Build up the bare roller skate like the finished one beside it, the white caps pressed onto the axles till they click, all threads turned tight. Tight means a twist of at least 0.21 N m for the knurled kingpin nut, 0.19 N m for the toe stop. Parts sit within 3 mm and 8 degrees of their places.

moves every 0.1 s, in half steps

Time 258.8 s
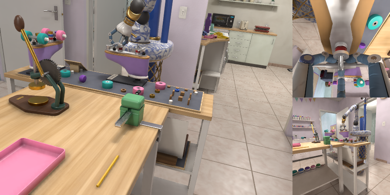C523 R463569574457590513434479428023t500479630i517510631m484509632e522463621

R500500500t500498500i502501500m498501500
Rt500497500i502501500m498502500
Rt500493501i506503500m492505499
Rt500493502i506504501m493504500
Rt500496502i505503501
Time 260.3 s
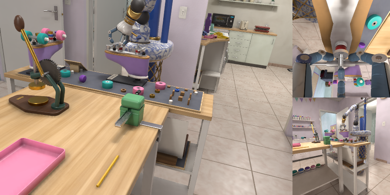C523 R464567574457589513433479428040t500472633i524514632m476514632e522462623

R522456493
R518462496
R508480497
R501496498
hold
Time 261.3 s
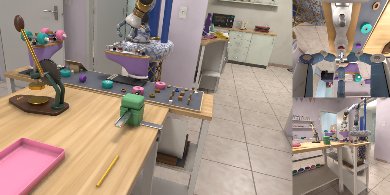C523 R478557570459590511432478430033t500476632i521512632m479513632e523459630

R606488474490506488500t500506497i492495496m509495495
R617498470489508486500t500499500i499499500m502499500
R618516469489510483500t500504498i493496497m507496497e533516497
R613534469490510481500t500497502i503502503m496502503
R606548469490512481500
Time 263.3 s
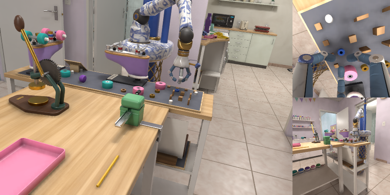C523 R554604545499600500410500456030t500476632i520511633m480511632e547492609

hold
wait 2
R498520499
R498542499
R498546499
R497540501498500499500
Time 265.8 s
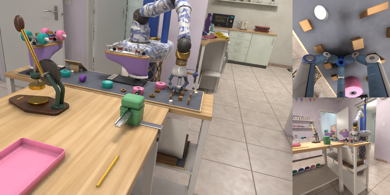C523 R554616545500600500410500456019t500483632i515508631m484508632e548499605

Ri485492489
R498490499t500511492
R497474501
R491454504500498500500i485491489
R480436508500496500500
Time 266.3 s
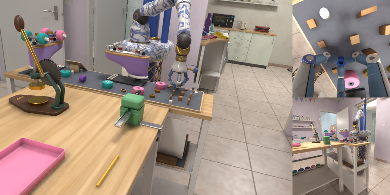C523 R552609545500600500411500455019t500483632i515508631m484509632e547495607

R464420513502494501500
R447406520502492501500
R435400525502490501500
R428400526501488503500e460426542
R424402526501488503500e456432545
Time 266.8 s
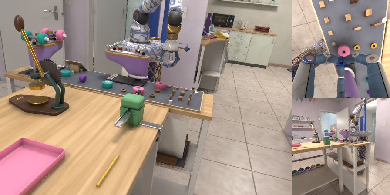C523 R536583551499600499415499447019t500483632i515508632m484509632e537474616

R423404527502488501500e447436545
R415408528504488502500
R411414528503488504500
R408424529502488501500
R407438528502488501500
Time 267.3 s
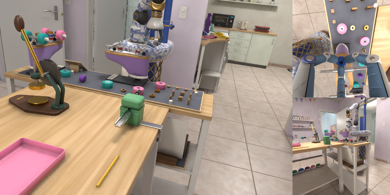C523 R513560559500600500422500437019t500483632i515508632m484509632e520458629

R413456525502492501500
R426470520500494500500
R443480515
R460488511502498501500
R478494507
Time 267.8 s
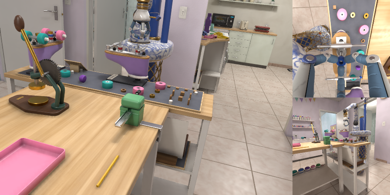C523 R497553564500600500425500434019t500483632i515508632m484509632e510453635

R487498502
R493500501
R497500501
hold
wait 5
R500502500
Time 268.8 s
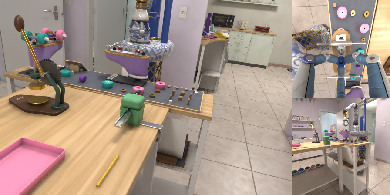C523 R495553564500600500425500434019t500483632i515508632m484509632e510453635

R500506500
R498510499501500498500
R499510497
R501510498501500498500
R500510500502500496500
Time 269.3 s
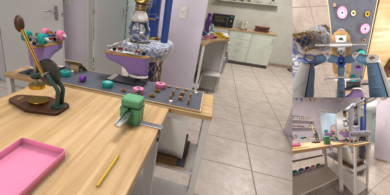C523 R496556564501600501425501434019t500483632i515508632m484509632e510454633

R500512500
R500512500
R500510500501500498500i486491490
R500510500
R498510499
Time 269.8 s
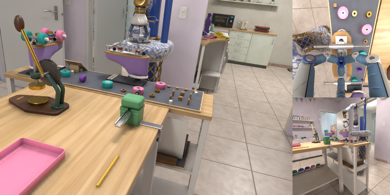C523 R496559564503600502425504434019t500483632i515508632m484509632e511455631

R500508500
R500506500
R500506500
R500506500
R500508500
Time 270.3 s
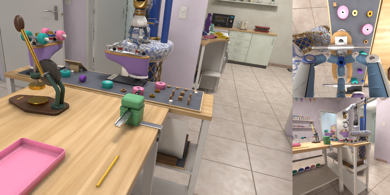C523 R496561564503600502425504434019t500483632i515508632m484509632e511456630

R500510500
R500510500
R500510500
R499510502
R499510502
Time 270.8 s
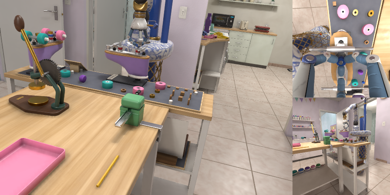C523 R496564564503600502425504434019t500483632i515508632m484509632e512456628

R500510500e511506492
R498510499
R500510500
R500508500
R500506500
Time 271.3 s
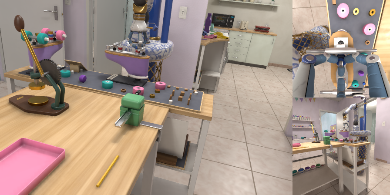C523 R495567564503600502425504434019t500483632i515508632m484509632e513457626

R500500500
hold
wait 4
Rt500510493i488492491m513491490
Rt500504498i495496497m506496497
Rt500499500i500500501m500500501
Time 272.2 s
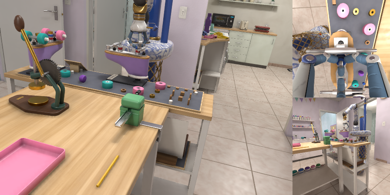C523 R495567564503600502425504434019t500483632i515508632m484509632e513457626

Ri501501500m499501500
Rt500498500i502501500m498501500
Rt500498499i502501499m498502499
Rt500496500i503502500m497502500
R500500500t500496500i503502500
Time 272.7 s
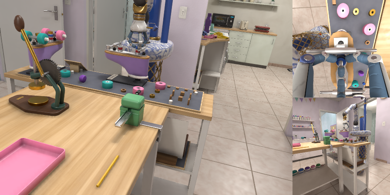C523 R495567564503600502425504434026t500479632i518510632m481511632e513457626

hold
Rt500499500
R500498500
R500484500
R498466499
R482454491500504500500
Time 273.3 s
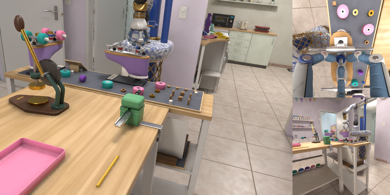C523 R495563564503600502425504434029t500477632i520511632m480511632e512456628

R460450477500510500500i501501500
R431466460499516502500t500499501
R406490447501520503500
R393512442499524502500
R390526443497526501500
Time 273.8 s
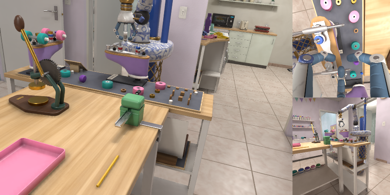C523 R475557552503600502415503447031t500476633i521512632m480511632e508461617

R388536451496526503500
R389546458498528504500
R390554470497532505500e457558435
R390560481495532504500e454558445
R390562490494534503500
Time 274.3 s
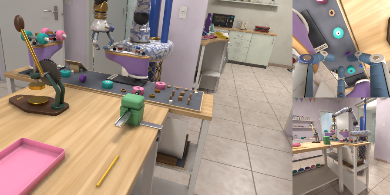C523 R444570542501600500404501473031t500476633i521512632m480511632e495477598

R388562498495536504500
R387558505495536504500
R387554509495536506500
R385552513495536506500
R384548512495534504500
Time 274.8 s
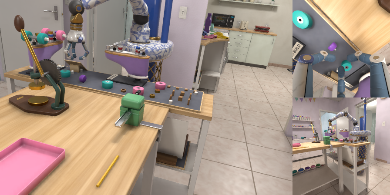C523 R413586544497600498400497507031t500476633i521512632m480511632e476493590

R389546510495532504500
R401548509497528505500
R422548507497520505500
R444548504495514504500
R465540502496510503500
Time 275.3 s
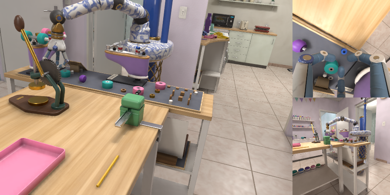C523 R388599546493600497405494530031t500476633i521512632m480511632e457511590

R484530501
R494520499
R498510499499500502500
R500504500
hold
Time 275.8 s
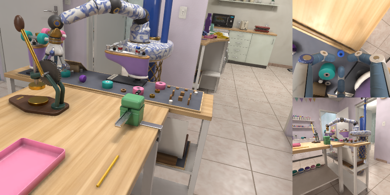C523 R386604546492600496406494532031t500476633i521512632m480511632e455515591

hold
hold
hold
R498520504e500516496
R496540507
R495546506
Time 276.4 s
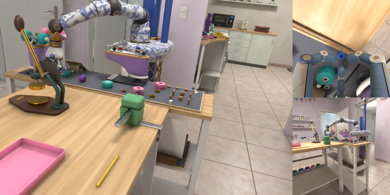C523 R385610547492600496405494532031t500476633i521512632m480511632e455518590

R495540504
R496530503
R497520501
R499512502
R500506500
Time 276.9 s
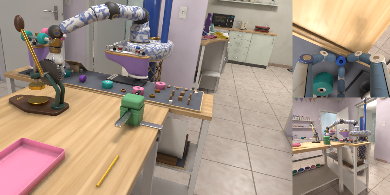C523 R385616547492600496405494532031t500476633i521512632m480511632e453523590

hold
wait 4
Rt500505500i496498500m504498500
hold
Rt500505500m504498501
Rt500504500i496498500m504498500
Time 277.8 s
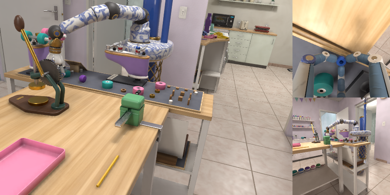C523 R385616547492600496406494532023t500481633i517510632m483510632e453523590

Ri496498500m504498500
Rt500498500i496498500m500500499
Rt500503497i495497496m506496496
Rt500508494i489494491m512493491
Rt500510494i489494491m513493491
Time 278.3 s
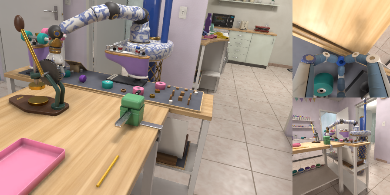C523 R385616547492600496406494532019t500482632i515508631m485508632e453523590

Ri490494493
Rm512493492
Rt500508495
R500492500
R502478501
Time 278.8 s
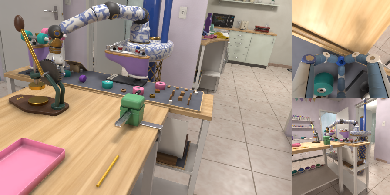C523 R385616547492600496406494532019t500482632i515508632m485509632e453522590

R512460504
R528444508500502500500
R545432512
R564426520t500509494i488494492
R579424525501502498500t500510494i487493491m514491490e580410501
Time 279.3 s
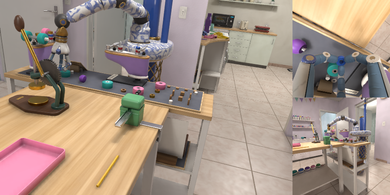C523 R395600550492600496406494533019t500482632i515508632m485509632e464504589

R588426530t500512492i485492489m515490488
R591428529501504498500m516490487
R593428530
R593428530
R593430530504502497500
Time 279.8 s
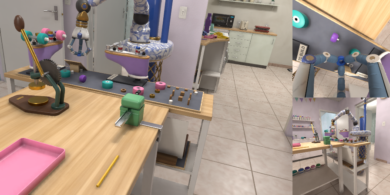C523 R420580558492600495406494535019t500482632i515508632m485509632e488480597

R595430529504504497500
R596430527
R598434528503502499500e574448566
R599440527
R598448524503502499500
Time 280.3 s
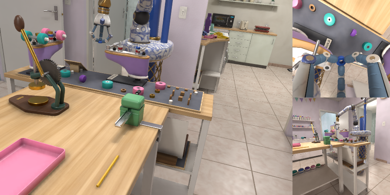C523 R447562566492600496407494536019t500482632i515508632m485509632e508463615

R593456521
R581468517
R567478514
R551484511502502501500
R535490507t500511493i486493490m514490489
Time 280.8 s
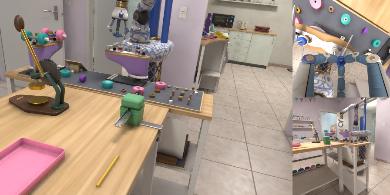C523 R467554571492600496408494537019t500482632i515508632m485509632e517456631

R521496504t500508495i489495493m511492492
R510498503
R506498501
hold
hold
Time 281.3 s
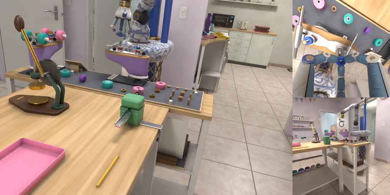C523 R470553571492600497408493538019t500482632i515508632m485508632e518456633

hold
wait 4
R499502502
R499506502497500501500m510491492
R501510503496500503500
R501510503496500503500e508500502
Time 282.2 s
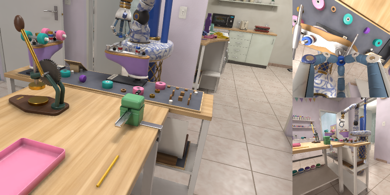C523 R470555572491599495408493538019t500482632i515508632m485508632e518455634

R501510503496500503500e506500501
R502510501495500502500e503500504
R502510501e500500504
R501510503497500501500e501500503
R499510502497500501500
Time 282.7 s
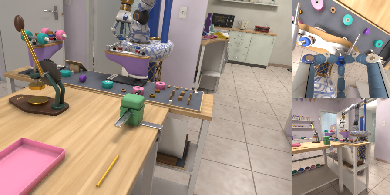C523 R471558572489599492408493538019t500482632i515508632m485508632e519455635

R500510500
R500510500
R500508500
R500506500
R500504500
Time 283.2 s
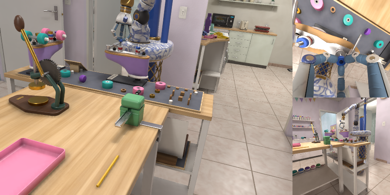C523 R471560572489599491408493538019t500482632i515508632m485508632e519456633

R500506500
R498508499
R498510499
R500510500
R502510501
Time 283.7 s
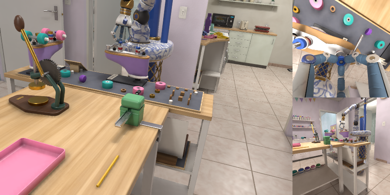C523 R471563572489599491408493538019t500482632i515508632m485508632e519457632

R499510502
R499510502
R500510500
R500510500
R500510500
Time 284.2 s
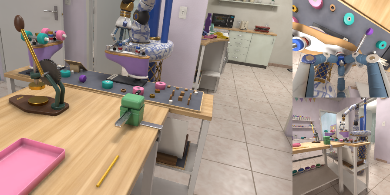C523 R471566572489599491408493538019t500482632i515508632m485508632e519457630

R500508500
R500506500
R500504500
R500500500
Rt500510494i488494492m511489491
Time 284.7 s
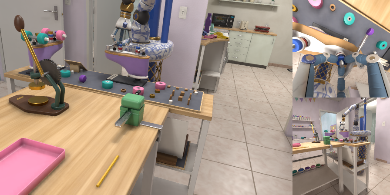C523 R471567572489599491408493538019t500482632i515508632m485508632e519458629

hold
hold
Rm512490491
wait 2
Rt500505497i494497496m506495496
Rt500499500i499500500m501500500
Ri501500500m499500500
Rt500498500i502501500m498501500
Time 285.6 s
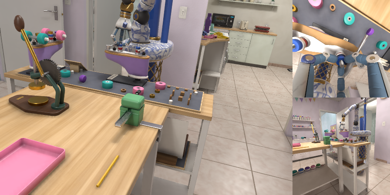C523 R471567572489599491408493538020t500481632i515508632m484508632e519458629

Rt500498500i503502500m498501500
Rt500497500i503502500m497501500
Rm498501500
Rm498501500
Ri501501501m499502500
hold
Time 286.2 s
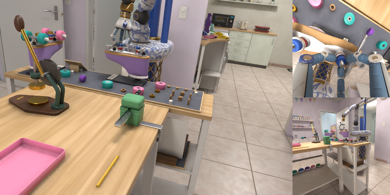C523 R471567572489599491408493538027t500478632i518510632m481510632e519458629

R500488500i501501501
R500470500
R509456496504492502500
R526450489509478500500
R550458486513462498500
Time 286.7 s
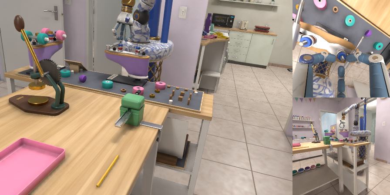C523 R473558571490599493405492530029t500477632i519511632m481511632e519456634

R573476486514448498500
R584490494514440498500
R585498501513438496500
R580502510512438495500
R578504516511436497500
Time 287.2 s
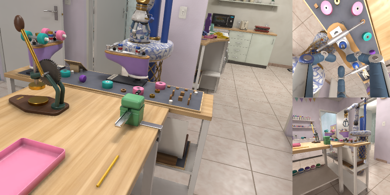C523 R495555570493600501404494474029t500477632i519511632m481511632e519454638

R577510517512436495500
R574516518510438494500
R571522519510438494500e512502502
R570524521509438496500e519506499
R570530521509438496500e518508496
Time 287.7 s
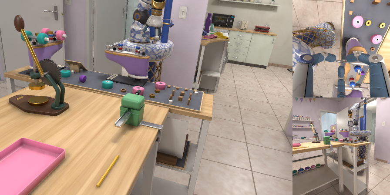C523 R516560576494600507437502423029t500477632i519511632m481511632e521454640

R569534520510436494500e521510490
R568538522510436494500e525514486
R569544523510438494500
R569550523510438494500
R570556521510438494500
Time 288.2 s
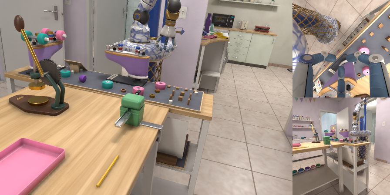C523 R535572582492599513493513401029t500477632i519511632m481511632e529459636

R572564522510438494500
R574572523510438494500
R575578521512438495500
R577588522512440495500e559560470
R572590522510448494500e559564472
